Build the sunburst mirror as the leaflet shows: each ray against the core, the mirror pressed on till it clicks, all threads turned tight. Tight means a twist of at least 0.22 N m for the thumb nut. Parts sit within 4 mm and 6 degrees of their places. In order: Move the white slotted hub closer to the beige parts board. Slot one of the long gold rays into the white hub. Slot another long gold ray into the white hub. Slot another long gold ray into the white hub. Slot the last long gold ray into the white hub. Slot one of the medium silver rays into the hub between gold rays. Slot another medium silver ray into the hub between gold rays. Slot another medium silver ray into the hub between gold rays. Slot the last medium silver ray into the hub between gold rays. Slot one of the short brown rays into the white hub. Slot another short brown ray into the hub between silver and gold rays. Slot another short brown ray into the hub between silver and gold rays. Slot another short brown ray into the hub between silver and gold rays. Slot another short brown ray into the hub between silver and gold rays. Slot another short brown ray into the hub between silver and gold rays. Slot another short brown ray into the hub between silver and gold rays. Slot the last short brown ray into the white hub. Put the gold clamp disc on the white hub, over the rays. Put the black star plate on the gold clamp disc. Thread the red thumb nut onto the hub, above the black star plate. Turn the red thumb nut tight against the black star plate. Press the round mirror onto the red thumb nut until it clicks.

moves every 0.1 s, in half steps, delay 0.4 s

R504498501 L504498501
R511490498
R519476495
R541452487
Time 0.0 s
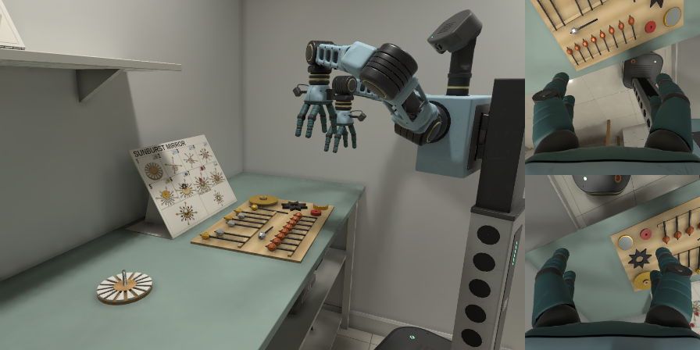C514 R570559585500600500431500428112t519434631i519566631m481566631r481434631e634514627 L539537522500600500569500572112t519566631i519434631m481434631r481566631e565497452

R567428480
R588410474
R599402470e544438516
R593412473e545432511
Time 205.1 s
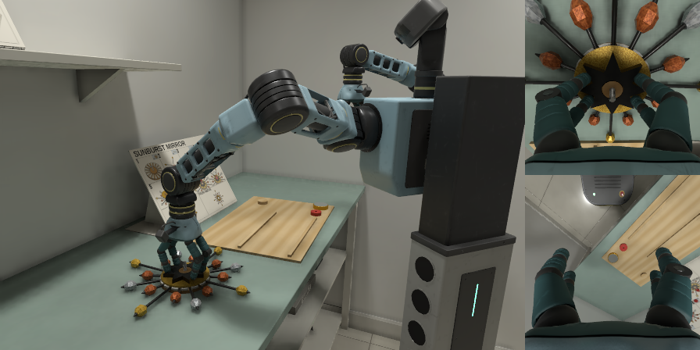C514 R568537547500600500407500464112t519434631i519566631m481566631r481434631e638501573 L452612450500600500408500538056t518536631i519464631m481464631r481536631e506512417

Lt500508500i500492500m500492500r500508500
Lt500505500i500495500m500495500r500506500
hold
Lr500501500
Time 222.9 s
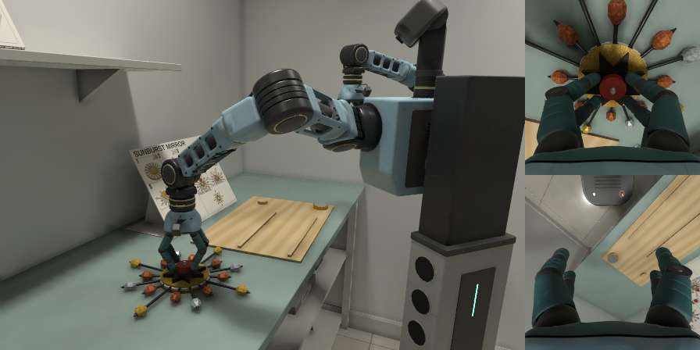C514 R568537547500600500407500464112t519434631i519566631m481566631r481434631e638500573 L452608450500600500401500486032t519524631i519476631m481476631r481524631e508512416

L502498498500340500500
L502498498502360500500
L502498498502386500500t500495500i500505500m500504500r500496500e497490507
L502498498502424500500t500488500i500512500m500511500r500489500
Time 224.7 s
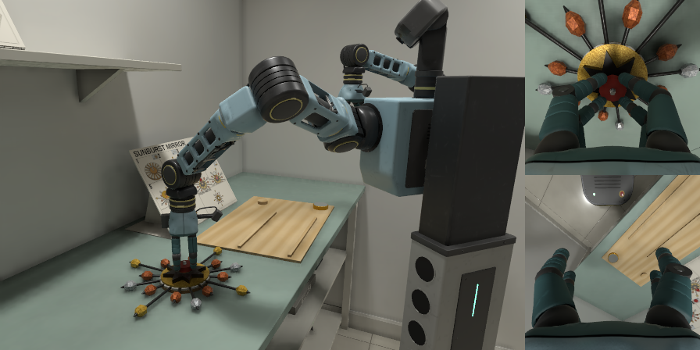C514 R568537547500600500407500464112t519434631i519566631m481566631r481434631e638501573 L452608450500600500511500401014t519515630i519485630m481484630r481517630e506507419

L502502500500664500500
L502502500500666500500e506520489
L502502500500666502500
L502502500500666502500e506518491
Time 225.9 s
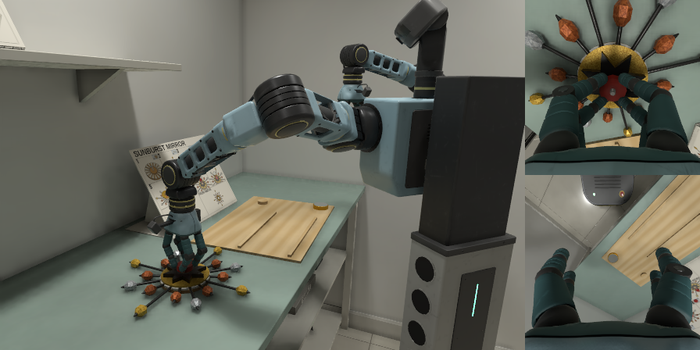C514 R568537547500600500407500464112t519434631i519566631m481566631r481434631e638501573 L452608450500600500438500579013t519515630i519486630m481484630r481517630e508514415

L504502501500666500500
L504502499500666500500e503510496
L504502499500666500500
L504502499500664500500e503516494
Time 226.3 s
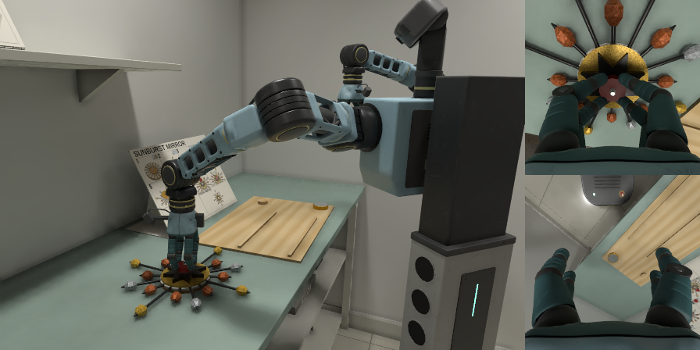C514 R568537547500600500407500464112t519434631i519566631m481566631r481434631e638501573 L452608450500600500512500599013t519515629i519486630m481484630r481516630e509515414

L502502498500662500500
L502502498500642500500
L502502498500616500500
L502502498500576500500e500504500
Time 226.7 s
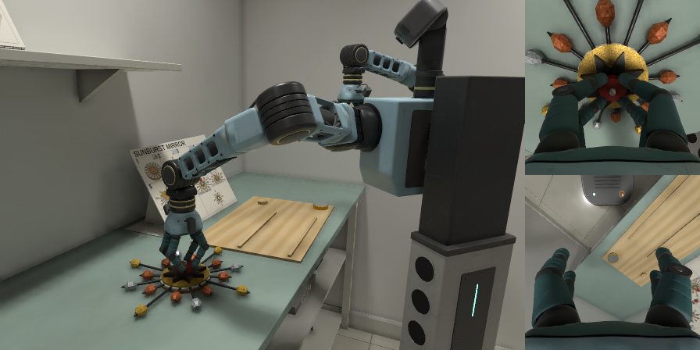C514 R568537547500600500407500464112t519434631i519566631m481566631r481434631e638501573 L452608451500600500585500553013t519515629i519486630m481484630r481516630e509517414

L502502498500542500500
Lt500494498m500512495
hold
hold
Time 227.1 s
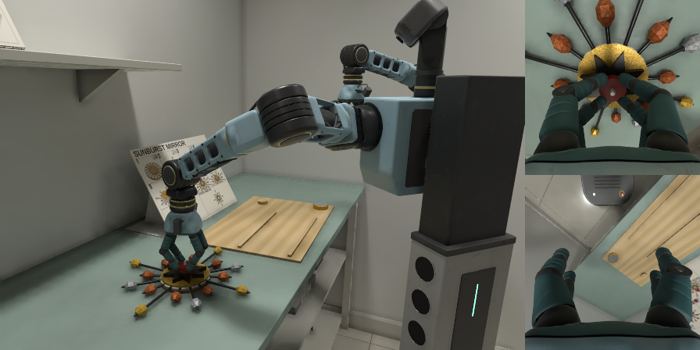C514 R569537547500600500407500464112t519434631i519566631m481566631r481434631e638500573 L452608451500600500598500482013t519515629i519486630m481484630r481516630e509518413

hold
L503498496t499495499i500509497m500510497r500489496
L503496496500498500500t500498500i500503499m500504499r500496499
L503496496500476500500t500501500i500499500m500499500r500501500
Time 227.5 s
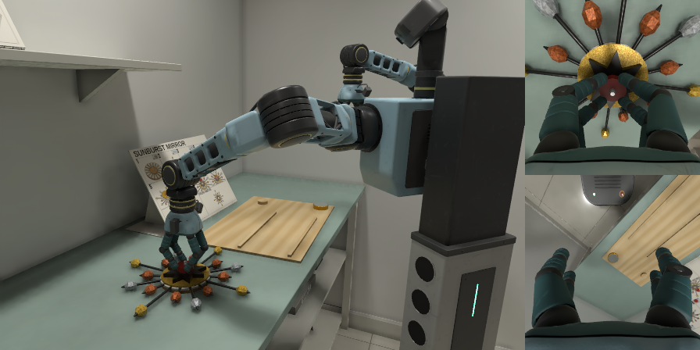C514 R568537547500600500407500464112t519434631i519566631m481566631r481434631e638501573 L452608451500600500596500471013t519515629i519486630m481484630r481516630e510518413

L502496498500448500500t500503500i500497500m500497500r500503500e500498500
L502498498500408500500t500505500i500496500m500496500r500505500
L502498498500374500500r500504500e498498502
L502498498500352500500t500502500i500497500
L502498500500342500500e498496502
L502498500500338500500
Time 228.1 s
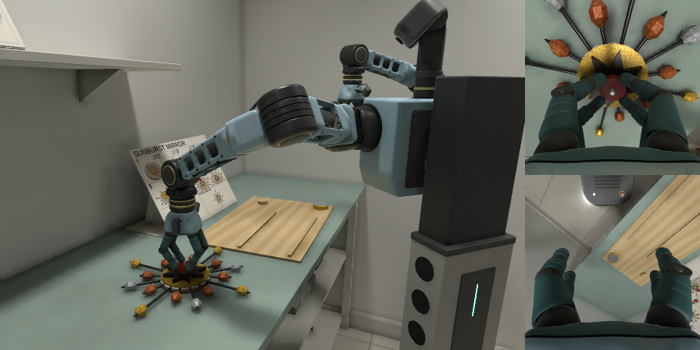C514 R568537547500600500407500464112t519434631i519566631m481566631r481434631e638501573 L452608450500600500599500486018t519518630i519484630m481481630r481518630e510518413

L502498500500336502500t500501500i500497500e497492504
L502498498500336502500t500502500m500499500r500501500
L504498501500336502500i500497500m500499500e497494504
L502498500502336500500
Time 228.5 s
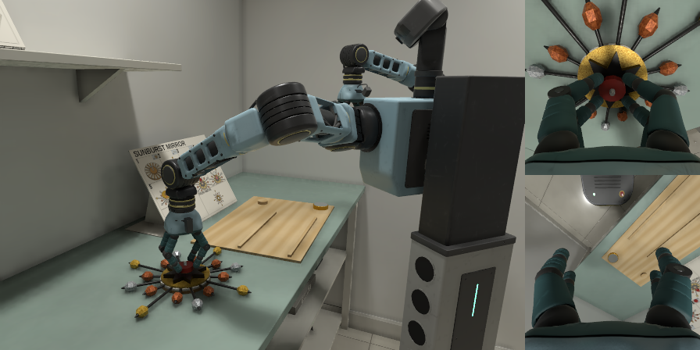C514 R568537547500600500407500464112t519434631i519566631m481566631r481434631e638500573 L452608450500600500574500568024t519520630i519480630m481479630r481522630e509517414

L502498498502336500500t499501501m500499501r500501501
L502500498502336500500i500499501e495492505
L502498498500336500500
L502498498500336500500t500501500m500499500r500501500e495492505
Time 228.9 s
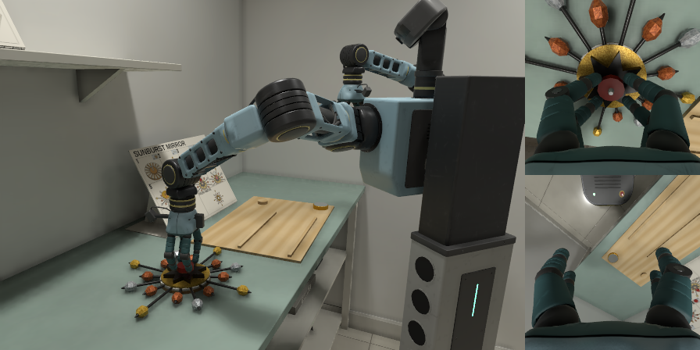C514 R568537547500600500407500464112t519434631i519566631m481566631r481434631e638501573 L453608450500600500505500600029t519522630i519478630m481478630r481522630e509515414

L502498498500338500500
L502498500500338500500
L502500500500336500500e492490509
L502498500502336500500
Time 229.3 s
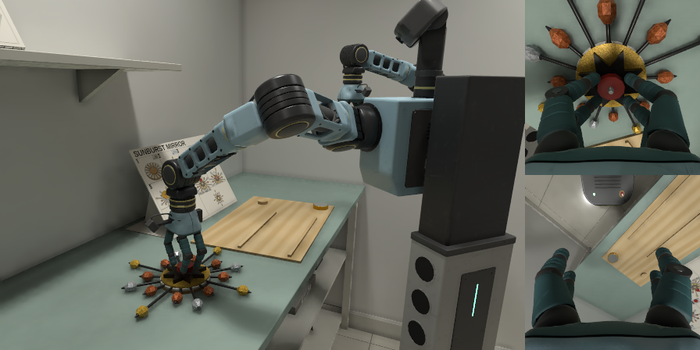C514 R568537547500600500407500464112t519434631i519566631m481566631r481434631e638500573 L452608450500600500425500566031t518523631i519476631m481477631r481523631e508514415

L502498498502336500500
L502498498502336500500e494486509
L502498498500336500500
L502500498500336500500e491486513
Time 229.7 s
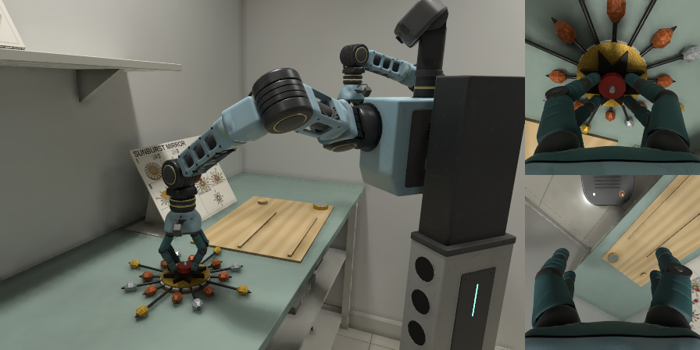C514 R568537547500600500407500464112t519434631i519566631m481566631r481434631e638500573 L452608450500600500401500484032t519524631i519476631m481476631r481524631e507511416

L502498498500340500500
L502498500502362500500
L502498500502390500500t500494500i500506500m500506500r500494500e494490509
L502498498502430500500t500488500i500512500m500512500r500488500
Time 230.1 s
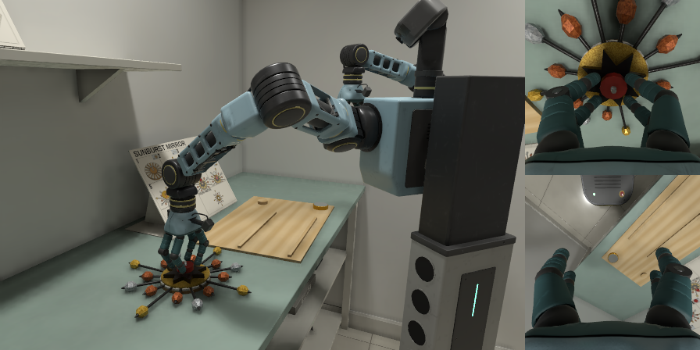C514 R568537547500600500407500464112t519434631i519566631m481566631r481434631e638500573 L452608450500600500450499413032t519524631i519476631m481476631r481524631e507509418

L502498498500462500500t500493500i500506500m500506500r500494500
Lt500499499i500504498m500503498r500497498
Lt500498497i500509495m500508496r500493496
Li500508496m500507497r500494497
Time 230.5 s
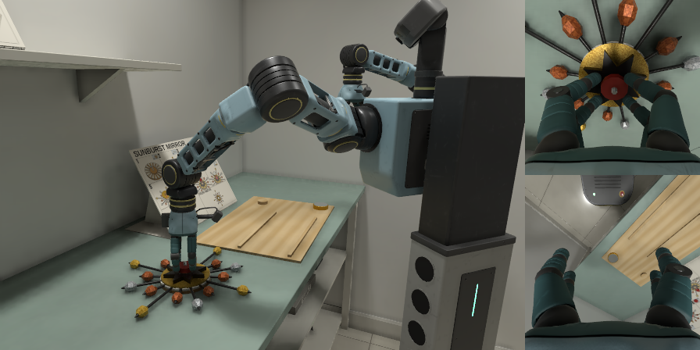C514 R568537547500600500407500464112t519434631i519566631m481566631r481434631e638501573 L452608450500600500525500403023t519519631i519481631m481480631r481520631e505506420

hold
L502500498i500505498m500504499
L502502498500504500500r500494498
L502504498500526500500
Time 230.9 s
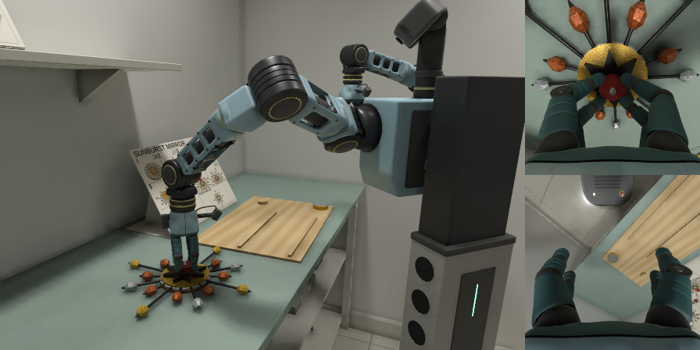C514 R568537547500600500407500464112t519434631i519566631m481566631r481434631e638501573 L452608450500600499532500405018t519518630i519483630m481483630r481517630e505506420

L502502500500554500500t500499500i500506498m500504498
L502502500500594500500i500507498m500505498r500493498e502518490
L502502500500626500500t500497500i500508497m500506498r500491497
L502502498500650500500t500496499i500510496m500507497r500490496
L502502498500660500500m500508497r500489496e507520487
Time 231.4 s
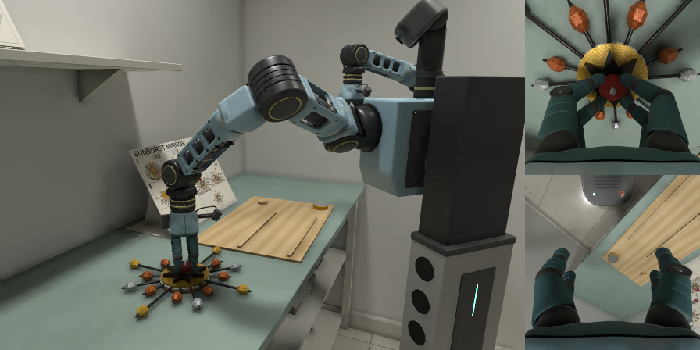C514 R569537547500600500407500464112t519434631i519566631m481566631r481434631e638501573 L452608450500600499529500404018t519517629i519483630m481484630r481517630e505506420

L502502498500664500500t500496498
L502502500500664500500e504524489
L502502500500666500500i500510496
L502502500498666500500
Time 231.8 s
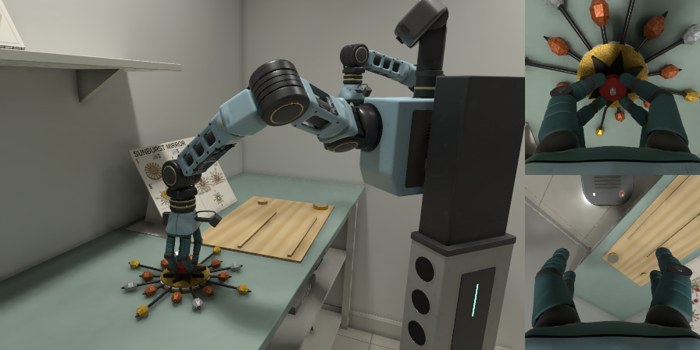C514 R569537547500600500407500464112t519434631i519566631m481566631r481434631e638500573 L453608450500600500472500404017t519517629i519484630m481484629r481517630e506508419

L502502500500666500500e503516493
L502502500500666500500r500489496
L502502500500664500500e506518491
L502502500500664502500
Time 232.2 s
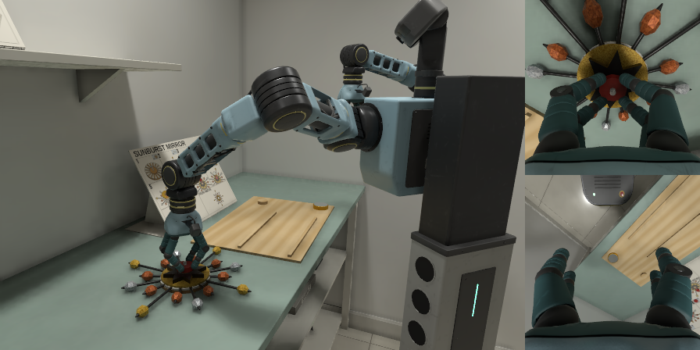C514 R568537547500600500407500464112t519434631i519566631m481566631r481434631e638500573 L453608450500600500408500461016t519516629i519484630m481485629r481517630e507511417

L502502500500666502500e506518491
L502502500500666500500t499497500
L502502500500666500500
L502502500500666500500e503514494
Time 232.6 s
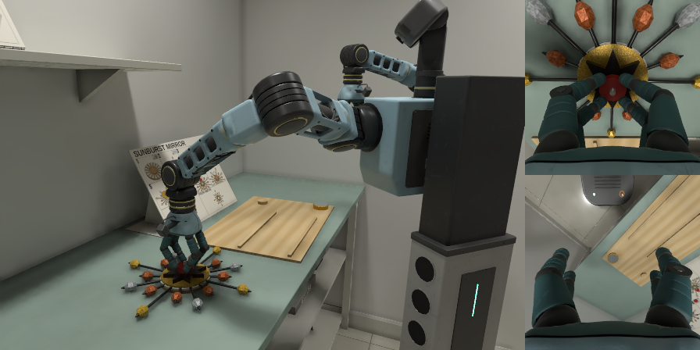C514 R568537547500600500407500464112t519434631i519566631m481566631r481434631e638500573 L453608450500600500412500547016t519516629i519484630m481485629r481517629e508513416

L502502500500666500500
L502502500500666500500
L502502500500666500500e503510496
L502502500500666500500
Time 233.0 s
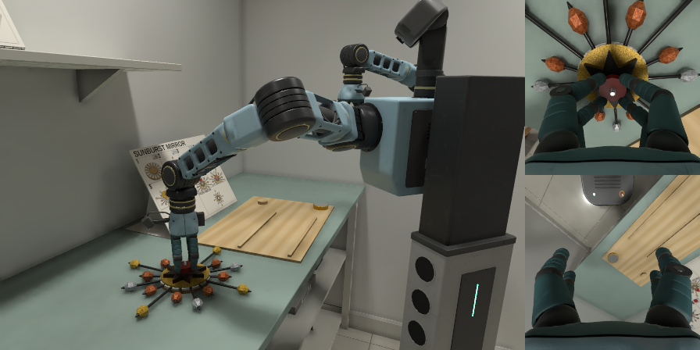C514 R569537547500600500407500464112t519434631i519566631m481566631r481434631e638500573 L452608450500600500481500598017t519516629i519484630m481485629r481517629e508515415

L502502500500664500500e503516494
L504502501500660500500
L504502501500640500500
L504502501500614500500
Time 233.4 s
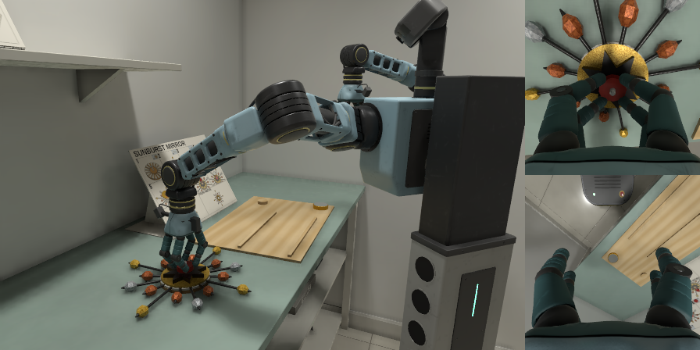C514 R568537547500600500407500464112t519434631i519566631m481566631r481434631e638500573 L452608450500600500564500577017t518516629i519484630m481484629r481517629e509516414

L502502500500574500500
hold
hold
hold
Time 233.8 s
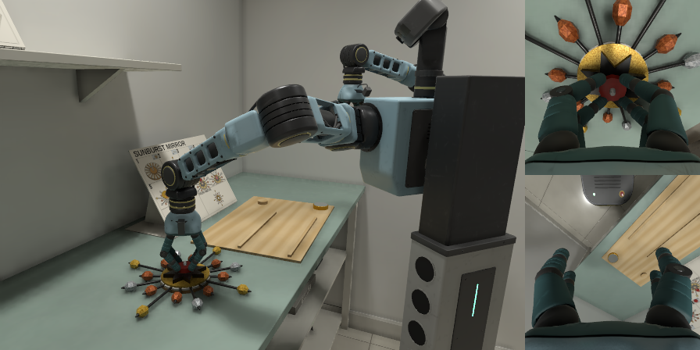C514 R568537547500600500407500464112t519434631i519566631m481566631r481434631e638500573 L452608450500600500600500502017t518516629i519484630m481484629r481517629e509518413

hold
hold
L504498501t500498499i500505498m500504499r500495498
L504496501500496500500t500499500i500499500m500499500r500499500e505504497
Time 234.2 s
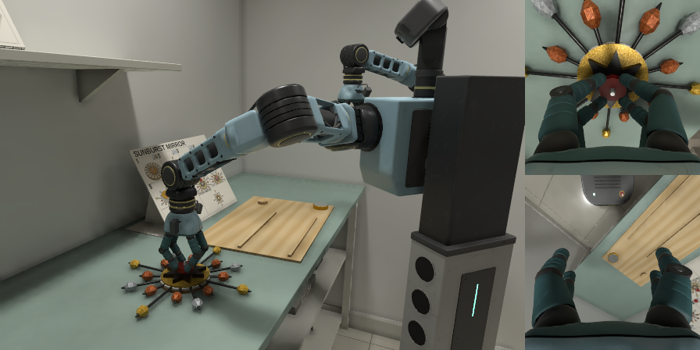C514 R569537547500600500407500464112t519434631i519566631m481566631r481434631e638500573 L452608450500600500596500471017t518516629i519484630m481485629r481517629e509518413

L502496500500476500500t500502500i500498500m500498500r500502500e505502497
L502496500500448500500t500504500i500497500m500497500r500504500
L502496498500408502500r500503500e500498500
L502498498500374502500
L502498498502352502500t500502501i500497501m500498501r500502501
L502498498502342500500t500503501i500497501m500497501r500503501e497492504
